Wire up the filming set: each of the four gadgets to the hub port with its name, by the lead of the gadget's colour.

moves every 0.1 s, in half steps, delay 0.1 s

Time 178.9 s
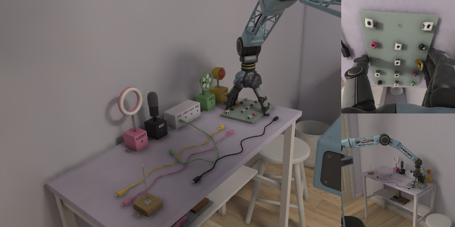C523 R575651590500600500425500566151t500411677i530585679m500585679r470585679e588515496

R500490500
R500494498t500521505
Rt500516503i500493502r500491502
Ri500493501m500492502r500492501
R502504498t500513501r500491501
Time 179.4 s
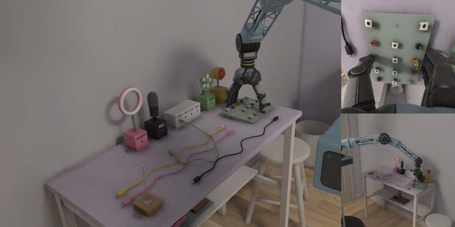C523 R575648591501600500425501566131t500425681i530579681m500579680r470580681e587514496

R502504498500500500500t500514501i500492501m500491501r500490501
R502506498498500498500t500512500i500492501m500491501
R500506498498500498500t500508499i500493500m500493500r500493500
R500506498496500496500t500503500i500497500m500496500r500496500
R500506498496500496500t500499500i500499500m500499500r500498500
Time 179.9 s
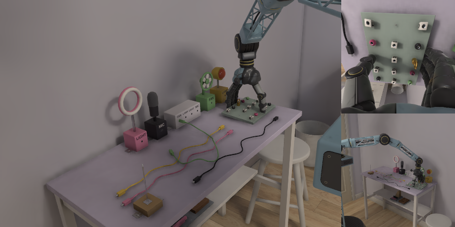C523 R575649591503600498425504566127t500427679i530577680m500577680r470577680e586517496

R500506498496500496500t500496499i500501499m500501499r500501499
R500504500498500496500i500500499m500499499r500499499
Rt500497498
R500502500t500496499i500501500m500501500r500501500
Rt500489498i500509499m500509499r500509499
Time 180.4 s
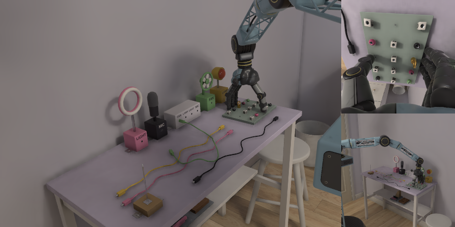C523 R575650591506600495425508565130t500423678i530577679m500576679r470576679e584520497

Rt500483496i500516497m500516497r500516497
Rt500482495i500516496m500516497r500516497
Rt500488496m500511497r500511497
R500500500498500500500
hold
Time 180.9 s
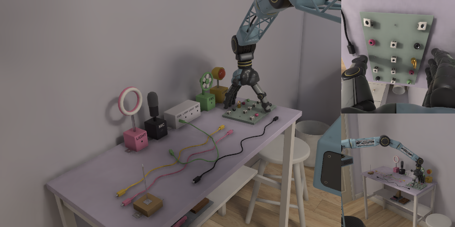C523 R575650591506600495425508565152t500403673i530595675m500595675r470595675e584520497

hold
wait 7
R500498500
hold
hold
R500500498502500500500
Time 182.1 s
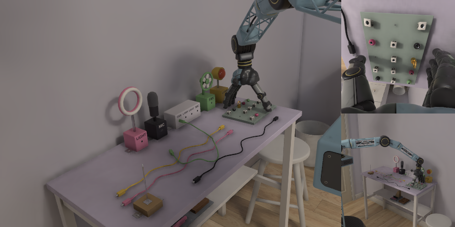C523 R575650591506600494425509565152t500402673i530595675m500596675r470596675e584521497

R502500498504500504500
R504500496506500506500
R506500496506500508500
R504500496506502508500
R502500496506502506500
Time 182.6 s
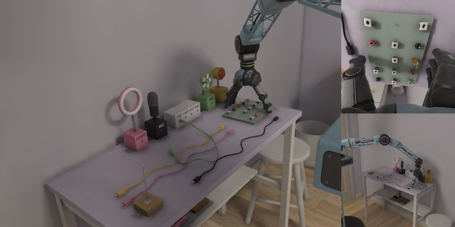C523 R576650590501600499425502566152t500402673i530595675m500596675r470596675e587515496

R500498496504500504500
R500500498
hold
hold
hold
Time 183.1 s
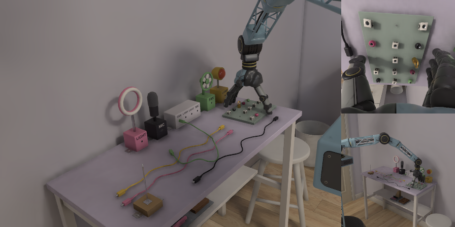C523 R576650590500600501425499566152t500402673i530595675m500596675r470596675e588513496

R504502498
R508506496
R508510496
R504514496500502500500
R502514498
R500510500
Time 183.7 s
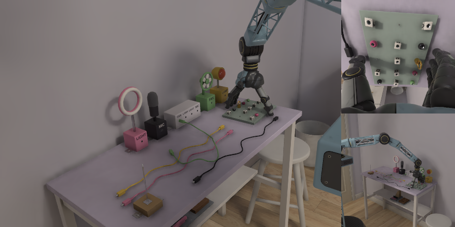C523 R577652589500600501425499567152t500402673i530595675m500596675r470596675e589514497

R500504500
hold
hold
Rt500510503i500498501m500498501r500498501
Rt500512503i500494503m500495503r500495503
R500502500t500511503i500491503m500491503r500491503
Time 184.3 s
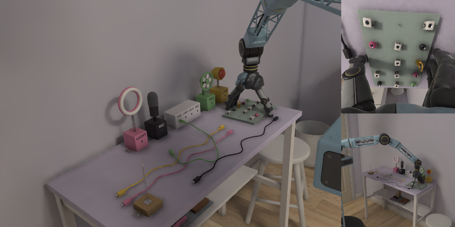C523 R577653589500600501425500567152t500407674i530594676m500594676r470594676e589514497

Rt500503502i500490502m500490502r500490502
Rt500497501
Rt500486494i500497501
Rt500495497i500496502m500496502r500496502
Rt500507502i500492503m500492503r500492503
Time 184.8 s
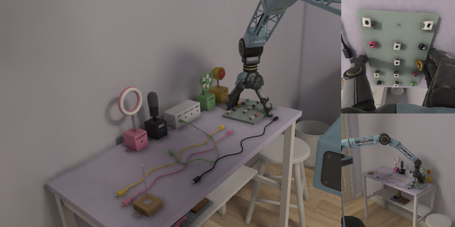C523 R577653589499600501425499567152t500400672i530586678m500586678r470586677e589514497

Rt500517507i500488504m500488504r500488504
Rt500515506
Rt500522508i500482501m500482501r500482501
Rm500483501
Rt500522508
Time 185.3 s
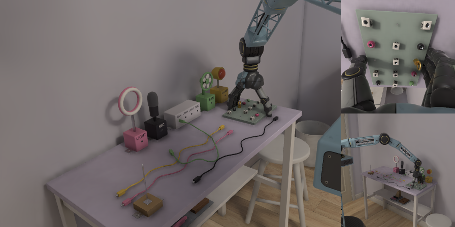C523 R577653589499600501425498567151t500405674i530579678m500579678r470579678e589514497

Rt500522508i500487502m500486502r500486502
Rt500519507i500489502m500488502r500488502
Rt500517507i500490502m500489502r500489502
Rt500516506m500490502
Rt500515506r500490502
Rt500516506
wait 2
R504504496
R504498496
R502492496
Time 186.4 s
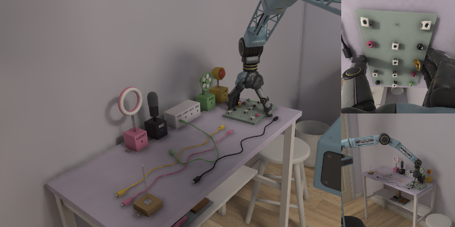C523 R577652589500600501425499567151t500405674i530579678m500579678r470579678e589514496

R502486498
R500482500
R500484500
R500486500
hold
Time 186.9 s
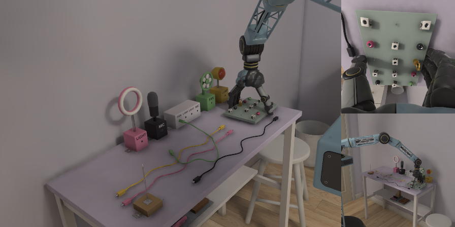C523 R577650589500600501425499567151t500405674i530579678m500579678r470579678e589511496

Rt500515506
hold
hold
R498490498
R496480494
R490460484
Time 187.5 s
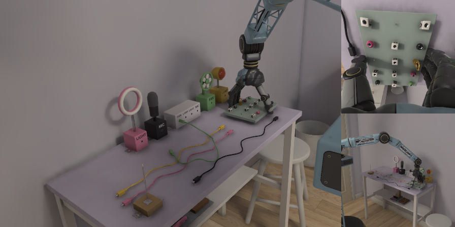C523 R577648588500600501425499567151t500404674i530578678m500579678r470579678e589509496

R483444472
R473434459
R464440443
R454456431
R450472419
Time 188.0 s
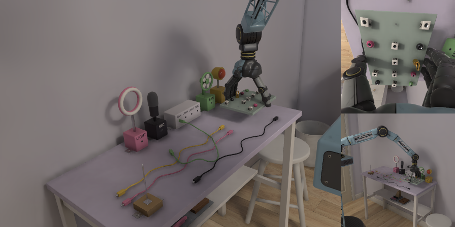C523 R570635578499600502425498567151t500404674i530578678m500578678r470579678e584488489

R444482413
R444486411
R442490412
R440494414
R438494418
